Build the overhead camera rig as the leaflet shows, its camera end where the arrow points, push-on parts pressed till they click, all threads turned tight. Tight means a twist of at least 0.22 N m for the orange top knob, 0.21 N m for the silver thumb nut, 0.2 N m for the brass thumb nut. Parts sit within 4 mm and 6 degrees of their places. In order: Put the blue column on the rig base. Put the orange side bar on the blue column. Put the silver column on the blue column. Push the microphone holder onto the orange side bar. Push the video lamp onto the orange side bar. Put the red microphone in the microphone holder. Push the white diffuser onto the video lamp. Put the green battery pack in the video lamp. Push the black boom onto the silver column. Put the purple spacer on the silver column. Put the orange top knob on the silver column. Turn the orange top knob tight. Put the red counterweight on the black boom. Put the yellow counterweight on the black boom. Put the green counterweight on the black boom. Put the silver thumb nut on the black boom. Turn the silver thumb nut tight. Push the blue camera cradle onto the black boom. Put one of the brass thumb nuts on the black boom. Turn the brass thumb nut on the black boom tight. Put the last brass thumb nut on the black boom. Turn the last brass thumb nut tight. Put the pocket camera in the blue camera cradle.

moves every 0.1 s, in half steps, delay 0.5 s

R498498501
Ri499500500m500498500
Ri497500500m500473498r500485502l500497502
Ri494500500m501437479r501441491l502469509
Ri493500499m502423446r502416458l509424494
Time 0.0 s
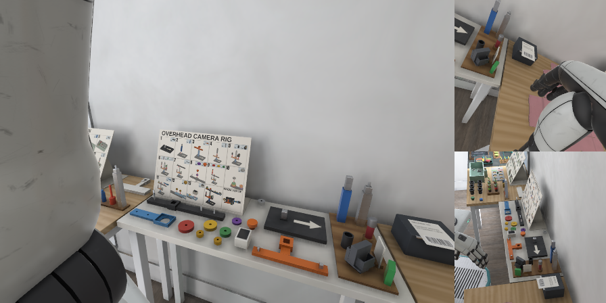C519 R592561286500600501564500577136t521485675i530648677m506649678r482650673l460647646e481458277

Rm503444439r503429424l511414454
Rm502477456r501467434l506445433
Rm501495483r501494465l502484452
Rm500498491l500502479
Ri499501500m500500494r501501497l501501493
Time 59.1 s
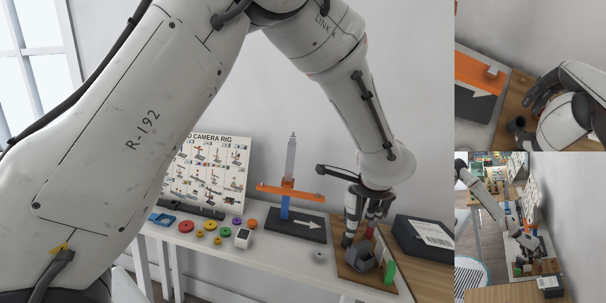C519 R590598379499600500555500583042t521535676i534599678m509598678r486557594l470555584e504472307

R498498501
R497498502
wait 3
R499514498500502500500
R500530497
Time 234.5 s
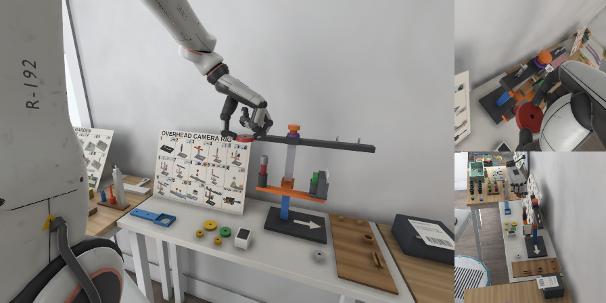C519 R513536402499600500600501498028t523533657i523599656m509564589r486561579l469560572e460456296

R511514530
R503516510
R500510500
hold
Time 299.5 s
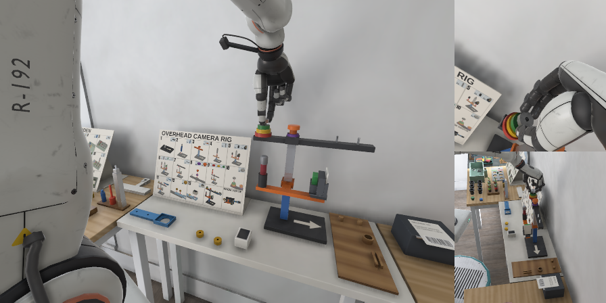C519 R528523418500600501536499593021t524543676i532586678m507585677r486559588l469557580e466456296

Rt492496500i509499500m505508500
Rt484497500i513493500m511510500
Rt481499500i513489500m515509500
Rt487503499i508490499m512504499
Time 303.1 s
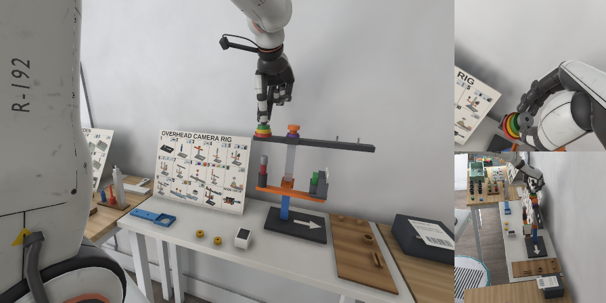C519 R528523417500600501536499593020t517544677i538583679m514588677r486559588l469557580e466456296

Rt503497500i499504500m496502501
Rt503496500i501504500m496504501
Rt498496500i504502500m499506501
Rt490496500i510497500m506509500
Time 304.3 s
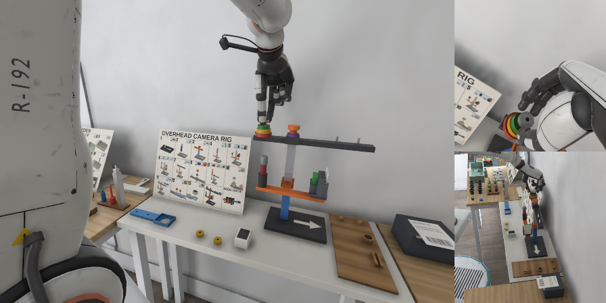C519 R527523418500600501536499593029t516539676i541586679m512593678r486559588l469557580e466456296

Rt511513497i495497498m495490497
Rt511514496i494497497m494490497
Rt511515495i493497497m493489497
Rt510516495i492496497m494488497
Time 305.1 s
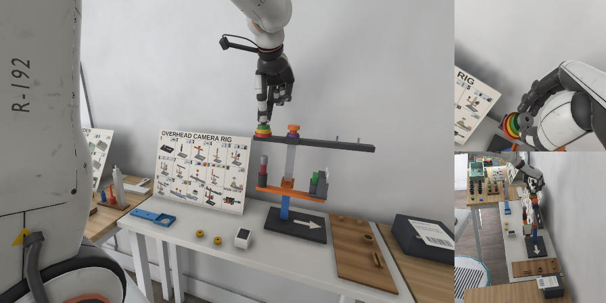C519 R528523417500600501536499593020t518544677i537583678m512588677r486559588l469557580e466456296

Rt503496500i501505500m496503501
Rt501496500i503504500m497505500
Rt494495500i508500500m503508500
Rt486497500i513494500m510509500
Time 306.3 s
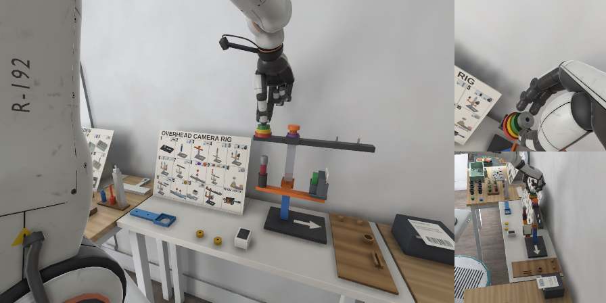C519 R527523418500600501536499593029t515538676i542585678m512593677r486559588l469557580e466456296

Rt510514496i494497498m495489497
R500500497t511515496i493497498m493488497
Rt510516495i492496497m493488497
Rt509517495i493496497m494487497
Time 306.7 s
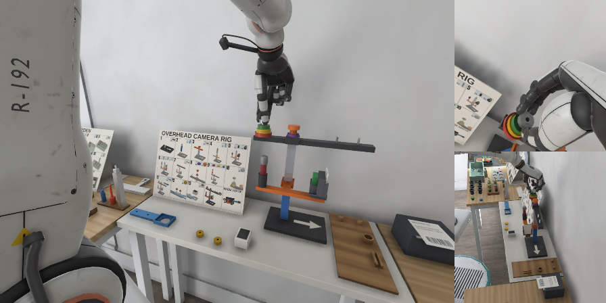C519 R527523418500600501536499593018t512545676i540579678m516590677r486559588l469557580e466456296

Rt507518495i493494497m496488497
Rt505518495i495493497m498489497
Rt503501500i497501500m497499500
Rt503497500i500504500m496503501
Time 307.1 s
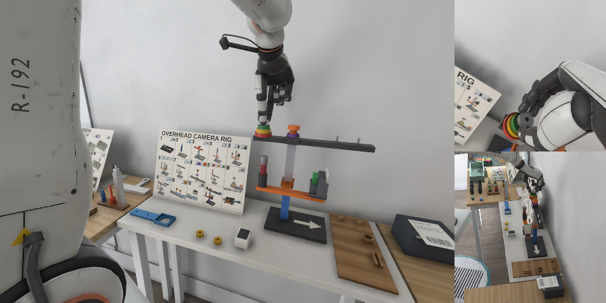C519 R527523417500600501536499593021t518543677i536583678m513589678r486559588l469557580e466456296

Ri502504500
Rt497496499i506501499m500506500
Rt489496500i511496500m507509500
Rt482498500i514491500m513510500
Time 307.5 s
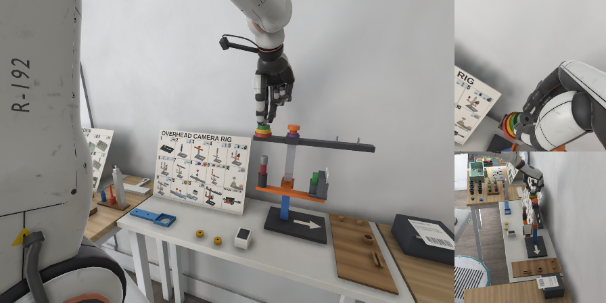C519 R528523417500600501536499593020t529544677i526589678m503580677r486559588l469557580e466456296

Rt483500500i512490500m515508500
Rt490505499i505491499m510501499
Rt499512498i498491498m503494498
Rt505518497i494490498m499489498
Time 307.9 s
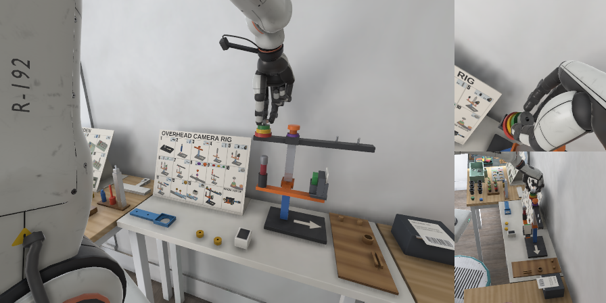C519 R527523417500600501536499593026t531541677i528593678m500584678r486559588l469557580e466456296

Rt509515498i494493499m497489498
Ri495495499
Rt510514497i495495498m496491497
Rt510515496i494496497m495491496
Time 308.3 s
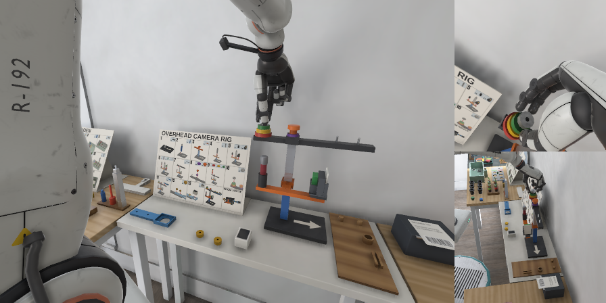C519 R527523418500600501536499593027t512540676i543582678m516594677r486559588l469557580e466456296

Rt511516496i493496497m494490497
Rt511516495i492496497m494489497
Rt510517495i492494497m494489497
Rt508517495i492493497m496489497
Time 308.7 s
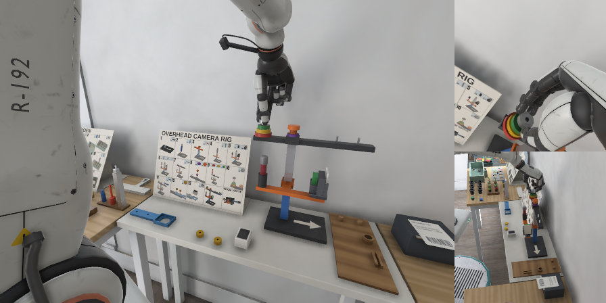C519 R527523418500600501536499593020t514543677i540580678m516589678r486559588l469557580e466456296

Rt506517495i494492497m497490497
Rt504501500i496500500m497499501
Rt503498500i499502500m496502501
Rt503496500i501504499m496505501
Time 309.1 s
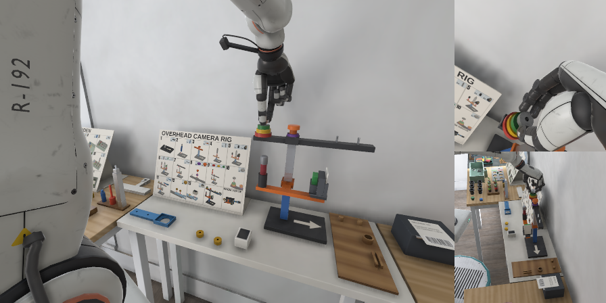C519 R528523417500600501536499593021t520543677i536586678m510586677r486559588l469557580e466456296

Rt500496499i504502499m498505500
Rt492496500i509499500m504508500
Rt484497500i514493500m511510500
Rt481500500i514489500m515509500
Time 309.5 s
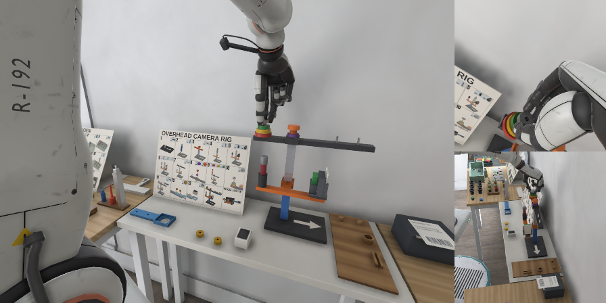C519 R528523417500600501536499593019t530544676i526590678m503579676r486559588l469557580e466456296

Rt487503500i508490500m512504500
Rt496509499i500491499m506496499
Rt503516498i494491498m500491498
Rt506517497i493491498m498489498
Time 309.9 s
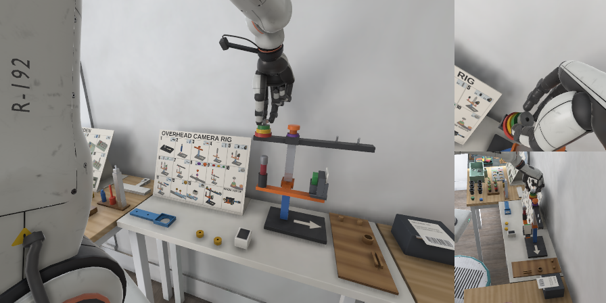C519 R527523418500600501536499593027t531540676i529593678m500584677r486559588l469557580e466456296

Rt509513498i495495499m498491498
Rt509513497i495495498m497491497
Rt510513496i495496497m496491497
Rt510514496i493496497m494490497
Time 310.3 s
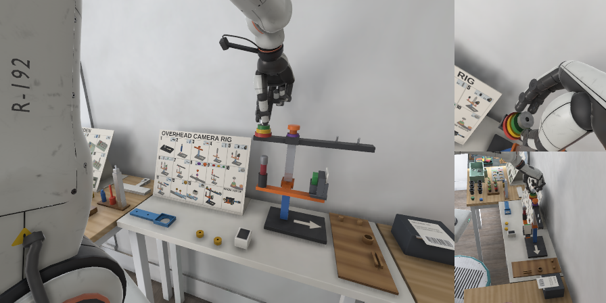C519 R527523418500600501536499593023t512542676i543581678m516593677r486559588l469557580e466456296

Rt510515495i492496497m494489497
Rt510516495i492496497m494489497
Rt509517495i493495497m495489497
Ri493494497m496489497
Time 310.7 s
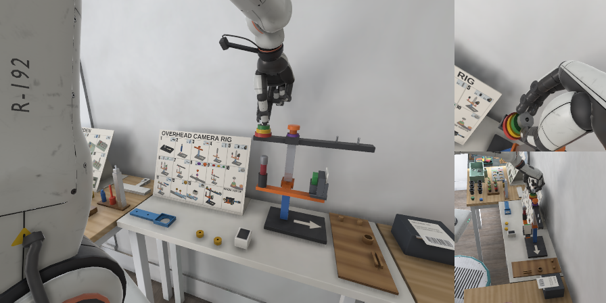C519 R527523418500600501536499593019t515544677i540580679m516589677r486559588l469557580e466456296

Rt505517496m498490498
Rt504500500i498502500m497500501
Rt503496500i500504500m496503501
Ri502504500m496504501
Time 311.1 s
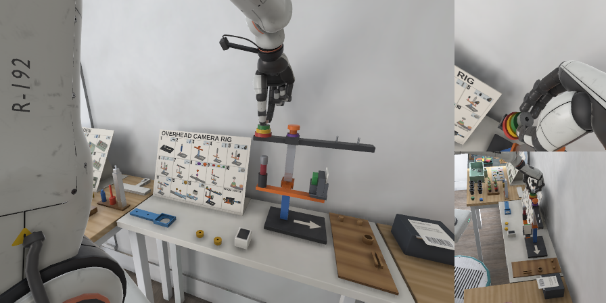C519 R528523417500600501536499593021t523543676i533586678m508585677r486559588l469557580e466456296

Rt495495500i507501500m501507501
Rt487496500i512495500m509509500
Rt481499500i514490500m515510500
Rt484502500i510489500m514506500
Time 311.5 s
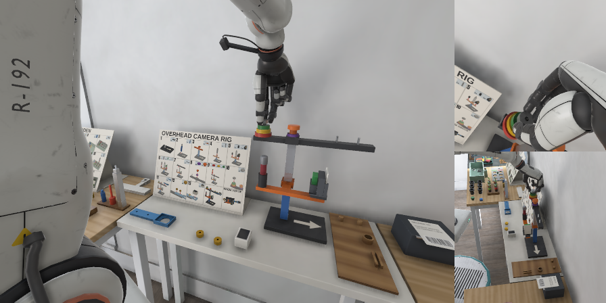C519 R528523417500600501536499593019t530544676i526590678m503580677r486559588l469557580e466456296

Rt493507499i503491499m508500499
Rt501513498i497491498m502493498
Rt505517497i494491498m498489498
Rt508514498i495494499m497489498
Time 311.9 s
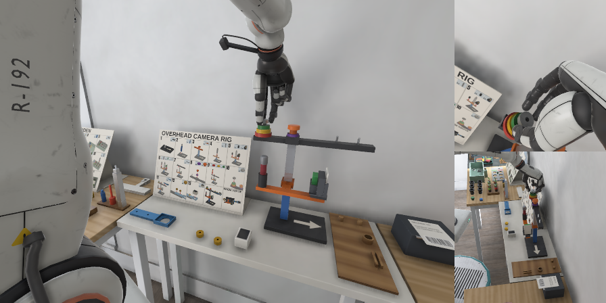C519 R527523418500600501536499593029t526539676i534592678m503588678r486559588l469557580e466456296

Rt509513497i495496498
Rt510513497i495497498m497490497
Rt510514496i494497497m495490496
Rt510515496i493497498m494489497
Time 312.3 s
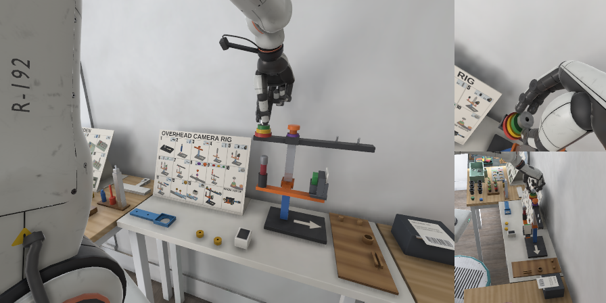C519 R527523417500600501536499593020t512544676i542579677m516591677r486559588l469557580e466456296

Rt510516495i492496497m493488496
Rt510517496i492496498m494487497
Rt508517495i493494497m495487497
Rt506518495i495493497m497488497
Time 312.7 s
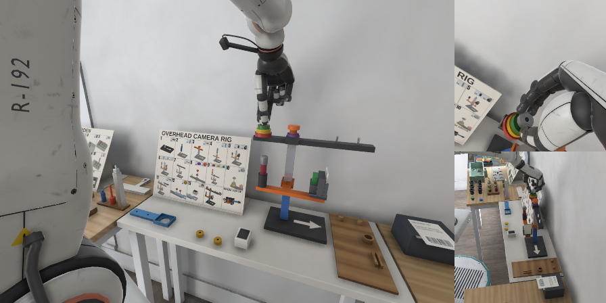C519 R528523418500600501536499593020t515544676i539581678m515589678r486559588l469557580e466456296

Rt504501500i497501500m497498500
Rt503498500i500504500m496502501
Rt502497500i501504500m497504501
Rt498496499i505502499m499505500
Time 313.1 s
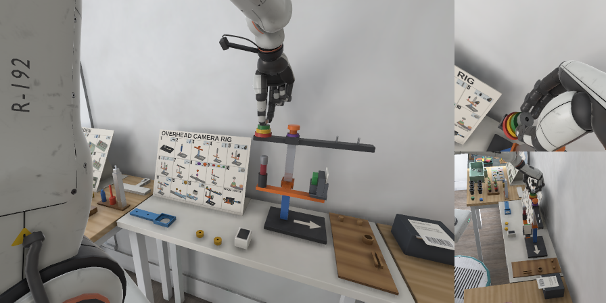C519 R528523417500600501536499593022t524543677i531587678m507585677r486559588l469557580e466456296

Rt490496500i510497500m506508500
Rt483498500i514492500m513510500
Rt482500500i513489500m515508500
Rt489504499i506491499m510503499
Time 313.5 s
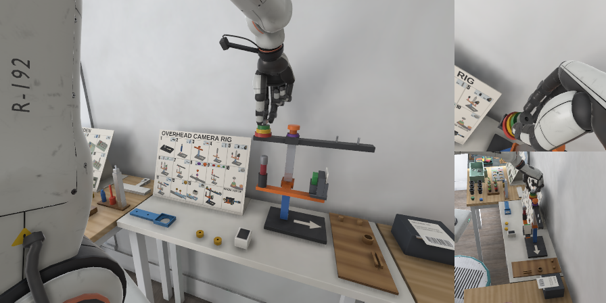C519 R528523417500600501536499593022t531543677i526591678m501581677r486559588l469557580e466456296

Rt498511499i499491499m504495499
Rt504517497i494491498m500490498
Rt505517497i494491498m498490498
Rt509514497i495495498m497490497
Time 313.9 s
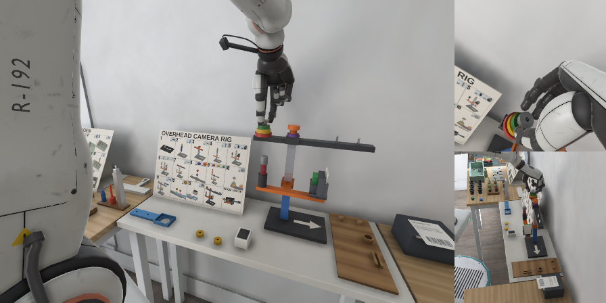C519 R527523418500600501536499593030t522538677i537590678m506590678r486559588l469557580e466456296

Ri495496498
R500500497t511514496i494497498m495490497
Rt511515496i493496498m494489497
Rt511516496i493496498m493489497
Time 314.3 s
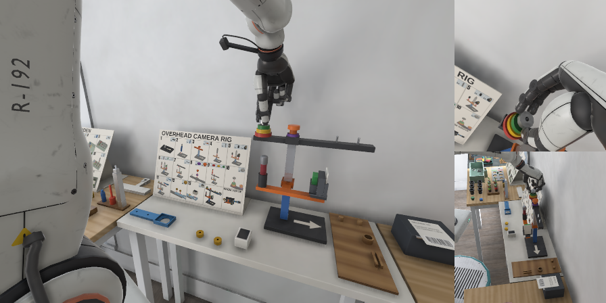C519 R527523417500600501536499593020t512544676i542580678m516591677r486559588l469557580e466456296

Rt510517495i492495497m494488497
Rt509518495i493494497m495489497
Rt507518495i494493497m497489497
Ri496492497
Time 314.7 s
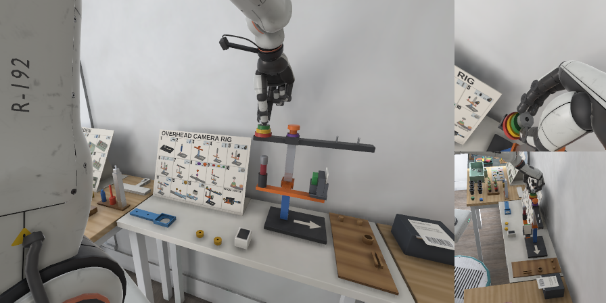C519 R527523417500600501536499593021t516543677i538582678m515589677r486559588l469557580e466456296

Rt503499500i498502500m496501501
Rt503496500i500504500m496504501
Rt501495500i503503500m496506501
Rt494495499i508499499m503508500
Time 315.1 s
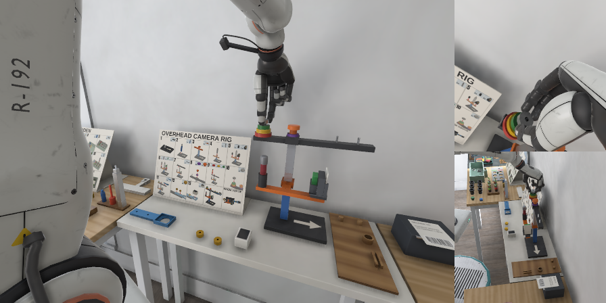C519 R528523417500600501536499593021t526544677i530589679m506582677r486559588l469557580e466456296

Rt486497500i513494500m510510500
Rt481499500i514490500m515509500
Rt486502500i509490500m513505500
Rt494508499i502491499m507498499
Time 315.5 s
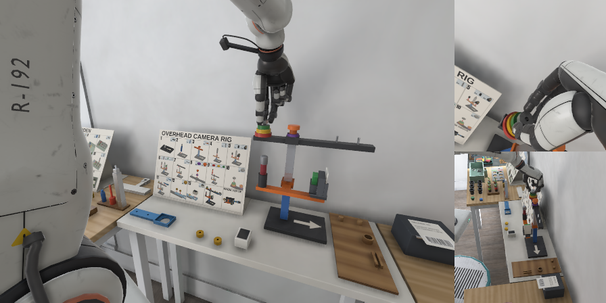C519 R528523417500600501536499593022t531543677i526592679m501581677r486559588l469557580e466456296

Rt502515498i496491498m501492498
Rt505518497i493491498m498489498
Rt508514498i495494499m497490498
Rt509513497i495495498
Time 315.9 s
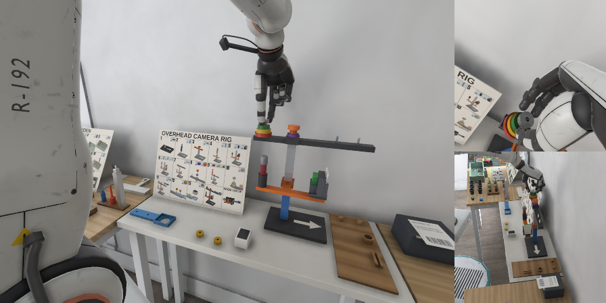C519 R527523417500600501536499593030t522538676i537590678m507590677r486559588l469557580e466456296

Rt510513497i495495498m496491497
Rt510514496i493496497m495490497
Rt510515496i492496497m494490497
Rt510516495i492495497m494489497
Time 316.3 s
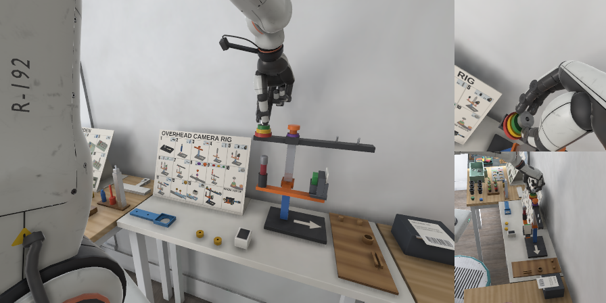C519 R527523417500600501536499593018t512545676i541580678m516590677r486559588l469557580e466456296

Rt509517495i492494497m494489497
Rt507517495i493493497m496489497
Rm498490497
Rt503500500i498501499m497500501
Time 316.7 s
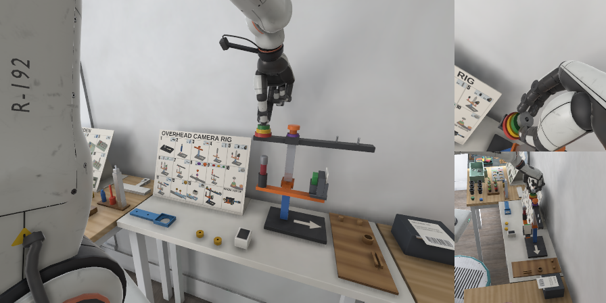C519 R528523417500600501536499593020t518544677i538583679m513588677r486559588l469557580e466456296

Rt503497500i500504499m496503501
Rt502496500i501504500m496504501
Rt497495500i505501500m500506500
Rt489496500i511496500m507509500
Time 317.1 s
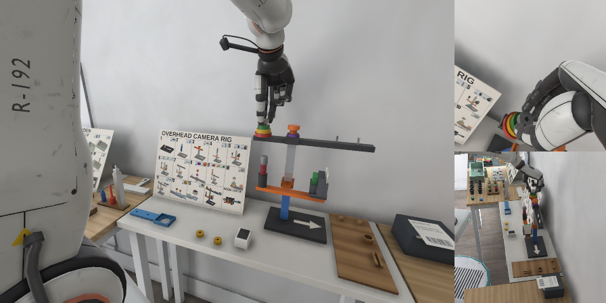C519 R528523417500600501536499593019t528544676i528589679m504581677r486559588l469557580e466456296

Rt482498500i514491500m514510500
Rt483501500i512490500m515508500
Rt491505499i505491499m509501499
Rt499512498i498491498m503494498
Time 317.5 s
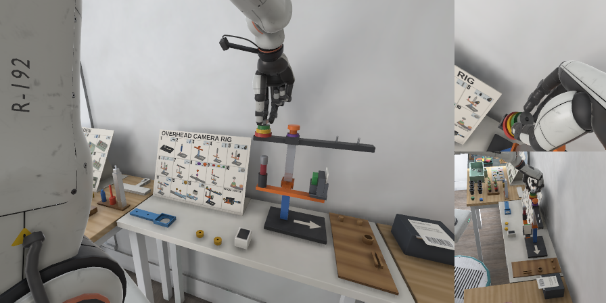C519 R528523417500600501536499593023t531543676i526592678m501582677r486559588l469557580e466456296

Rt505517497i494490498m499489498
Rt508515498i494494499m498489498
Rt508513498
Rt509513497i495496498m496491497
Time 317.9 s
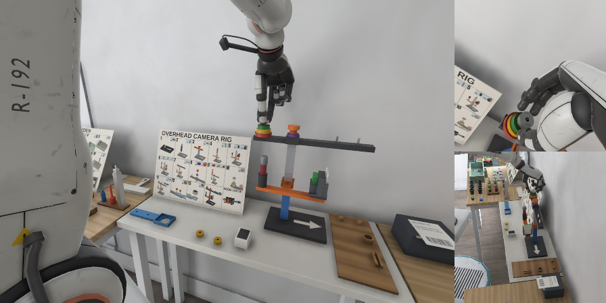C519 R527523417500600501536499593029t515539677i542585678m513594677r486559588l469557580e466456296

Rt510514496i495497498m495490497
Rt511514496i493497498m494489497
Rt511515495i492497497m494488497
Rt510516495i492496497m494488497
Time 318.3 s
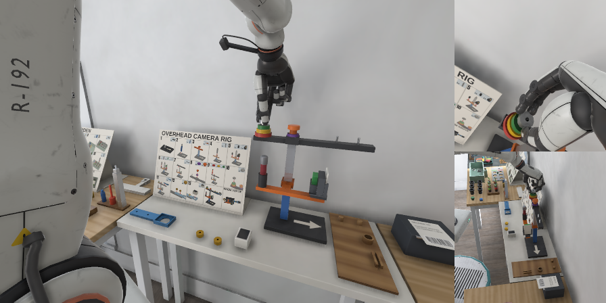C519 R527523417500600501536499593018t513545676i540579678m516590677r486559588l469557580e466456296

Rt508517495i493495497m495488497
Rt506518495i494493497m497488497
Rt504501500i496501500m497497501
Rt503499500i499503500m496500501
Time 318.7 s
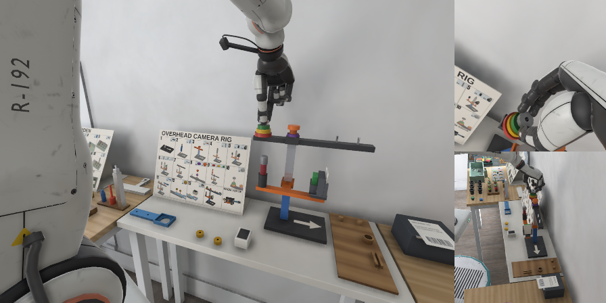C519 R528523417500600501536499593020t517544677i538582678m513588677r486559588l469557580e466456296

Rt503497500i501505500m496503501
Rt499497500i504503500m498504500
Rt492496500i509499500m505508500
Rt484497500i513493500m512510500
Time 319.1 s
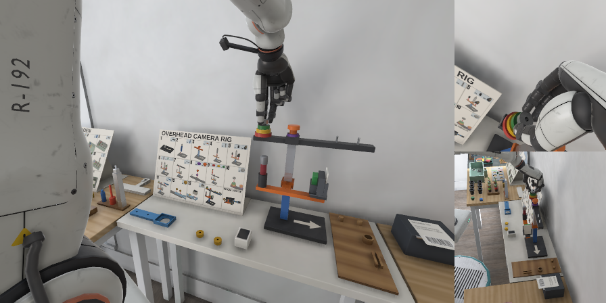C519 R528523417500600501536499593020t529544676i528588678m504582677r486559588l469557580e466456296

Rt482499500i513489500m515509500
Rt487503499i508490499m511504499
Rt496509499i500491499m505497499
Rt503516498i495491498m500491498
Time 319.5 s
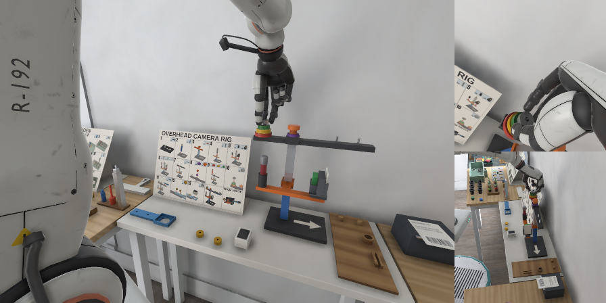C519 R527523417500600501536499593026t532541677i528593678m500583678r486559588l469557580e466456296

Rt506517497i493491498m498489498
Rt508514497i495495498m498490497
Rt509513497m497490497
Rt510514497i495497498m496490497
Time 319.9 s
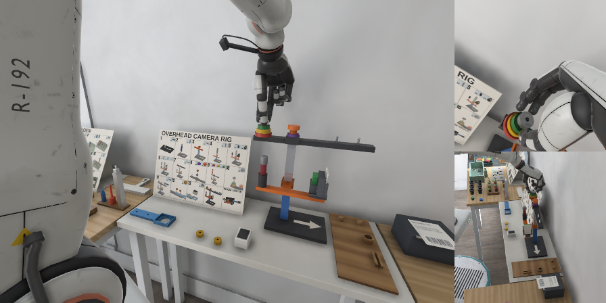C519 R527523417500600501536499593029t514539677i542585678m513593678r486559588l469557580e466456296

Rt511514496i494497498m494489497
Rt511515496i492497498m493488497
Rt511516495i492496497m493487496
Rt509517495i492495497m495487497
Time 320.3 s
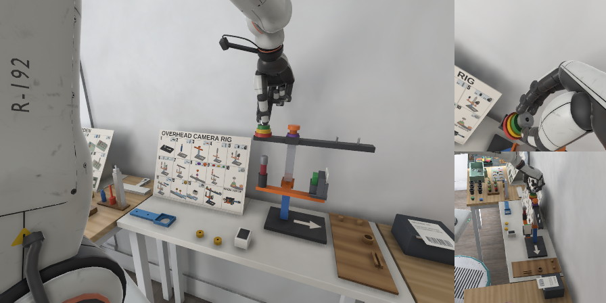C519 R527523417500600501536499593019t513545676i540579678m516590678r486559588l469557580e466456296

Rt507518495i494493497m497488497
Ri495492497m498490497
Rt503500500i498501500m496500500
Rt503497500i501504500m496504501
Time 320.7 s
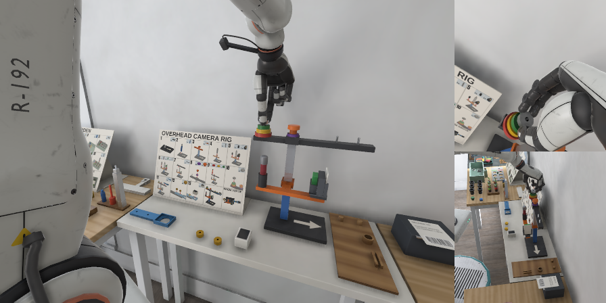C519 R528523417500600501536499593022t520543677i535585678m511588678r486559588l469557580e466456296

Rt502496500i503503500m497505501
Rt496496499i507500499m501507500
Rt487496500i512495500m508509500
Rt481498500i514491500m514510500
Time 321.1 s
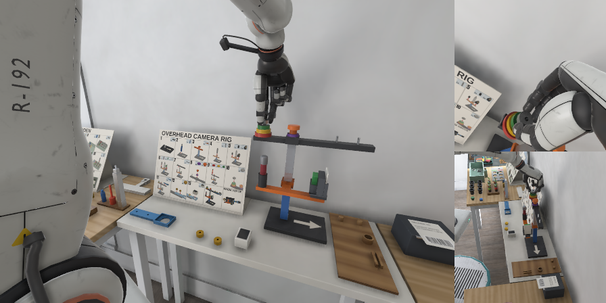C519 R528523417500600501536499593019t530544677i526590678m504580677r486559588l469557580e466456296

Rt484501500i511490500m514506500
Rt492507499i503491499m508500499
Rt501514498i496491498m502493498
Rt505518497i493490498m499489498
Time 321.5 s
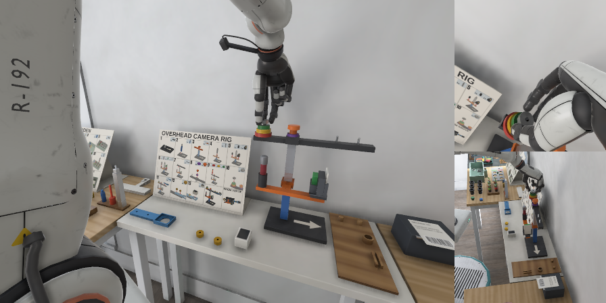C519 R527523417500600501536499593026t532541677i528593678m500584678r486559588l469557580e466456296

Rt509514498i495493499m498490498
Ri495494498m498491497
R500500497t510514497i495495498m496491497
Rt510515496i493496497m495491497
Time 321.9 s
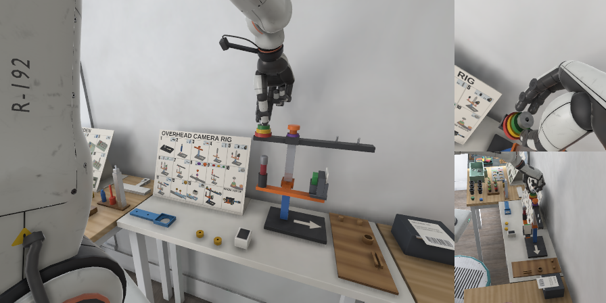C519 R527523417500600501536499593028t512539676i544583678m515594678r486559588l469557580e466456296

Rt511515495i493496497m493490497
Rt511516495i492495497m494489497
Rt510517495i492494497m494489497
Rt508517496i492493497m496489498
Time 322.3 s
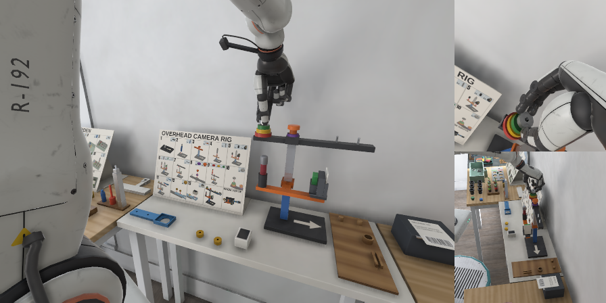C519 R528523417500600501536499593019t514544677i540580679m516589677r486559588l469557580e466456296

Ri494492497m497490498
Rt503500500i497501499m497500501
Rt502497500i500503500m496503501
Rt502496500i501504500m496505501
